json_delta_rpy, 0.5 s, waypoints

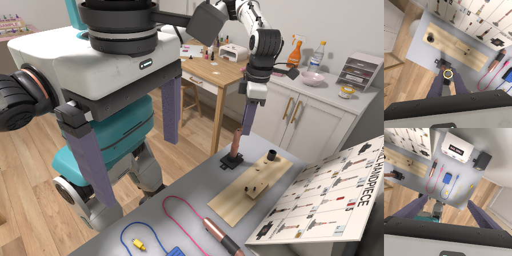R 388 -208 356, 0 0 -100, 0 -100 0, 128. L 434 192 183, 1 -1 -100, 38 -93 1, 28. Base. Camera 556 -362 588, -39 69 -61, 85 52 4

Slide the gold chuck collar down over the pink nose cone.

{"right": {"position": {"x": 0.1, "y": -0.2, "z": -0.1}, "rotation": {"roll": -0.1, "pitch": 0.0, "yaw": 0.0}}, "left": {"position": {"x": -7.7, "y": 26.0, "z": -2.6}, "rotation": {"roll": 0.4, "pitch": 0.3, "yaw": 3.3}, "grip": 0.00}}
